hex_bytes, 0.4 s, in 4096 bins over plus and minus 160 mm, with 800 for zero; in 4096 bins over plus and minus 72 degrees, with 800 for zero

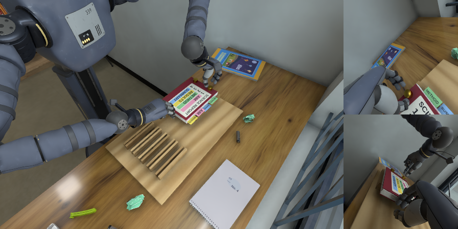R -41 584 469, 40 87 30, 69 -50 52, 8, tips 15 35 124, 21 58 125, 4 58 125, -12 59 122, -28 61 109. L 149 535 594, 0 100 0, -79 0 -61, 27, tips 15 -25 124, 24 -67 125, 6 -68 125, -10 -40 66, -22 -39 59. Camera 630, -2 78 62, 100 3 0

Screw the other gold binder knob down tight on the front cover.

800800800800800800EA38008008008008008008008008008008008008008008008368048207FF8046CCB65800800800800800800800800800800800800800800800
